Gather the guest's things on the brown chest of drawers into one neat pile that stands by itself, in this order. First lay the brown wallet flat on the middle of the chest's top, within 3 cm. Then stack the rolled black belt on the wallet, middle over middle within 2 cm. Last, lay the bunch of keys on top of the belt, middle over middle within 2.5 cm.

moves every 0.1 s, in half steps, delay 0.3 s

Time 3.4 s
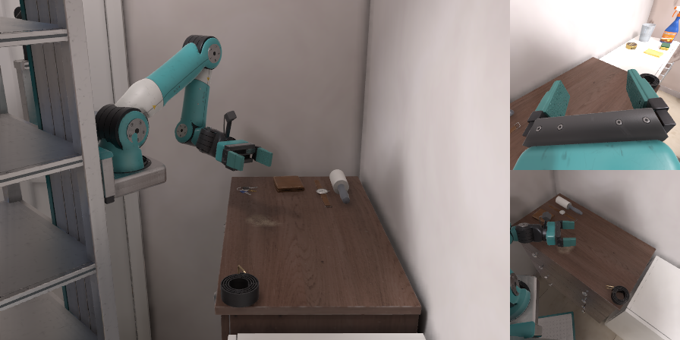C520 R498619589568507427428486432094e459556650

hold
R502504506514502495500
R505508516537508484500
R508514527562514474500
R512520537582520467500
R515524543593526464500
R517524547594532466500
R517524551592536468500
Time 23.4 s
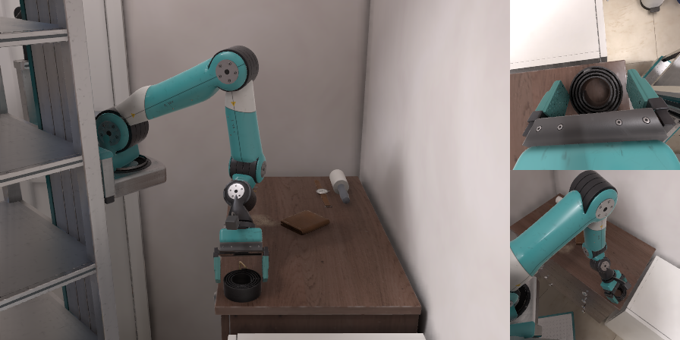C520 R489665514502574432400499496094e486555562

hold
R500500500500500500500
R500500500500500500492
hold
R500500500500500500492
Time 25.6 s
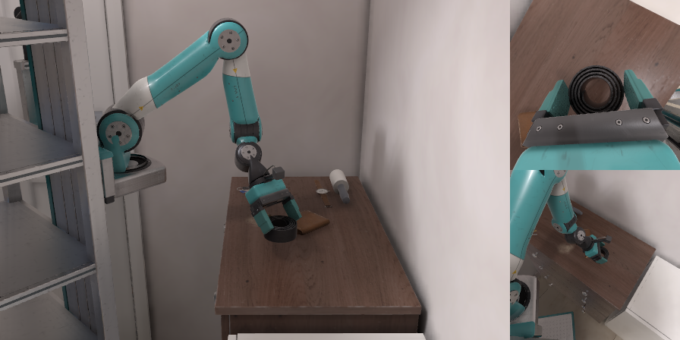C520 R517651562547573451428499430085e480541597

R550506595500460498500
R550510595500460500500
R546514591500464500500
R537516575500470500500
R525514552502478500500
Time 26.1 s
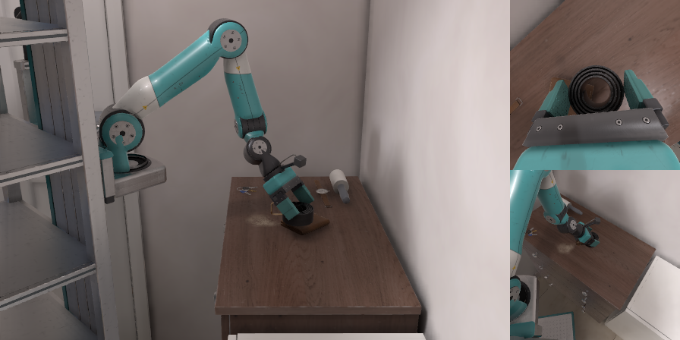C520 R530652588561573471457500410085e479542606

R512506525502488500500
R503502508
hold
hold
R502510506
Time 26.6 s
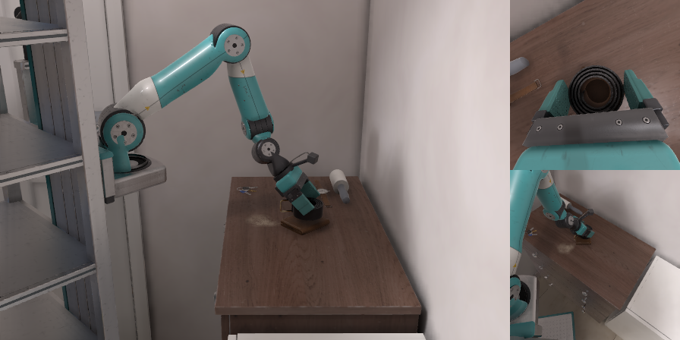C520 R537655600565574482473500404085e481545610

R503522512
R503526512
R500520506500500500510
R500510504
hold
R500500500
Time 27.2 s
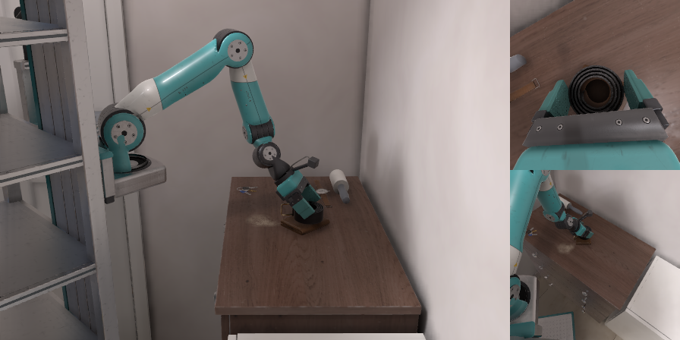C520 R537660602565574482473500404093e483549612

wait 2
R498478502
R494456508500496500500
R474446532500484500500
R452454559500474500500
R439466578500468498500
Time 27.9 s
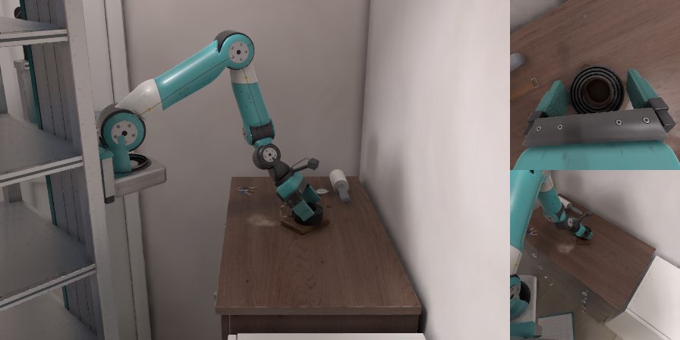C520 R537657602565574482473500404094e480546612

R437480582500466498500
R434490584500466500500
R432494584500468500500
R432500584500468498500
R432502584500466498500
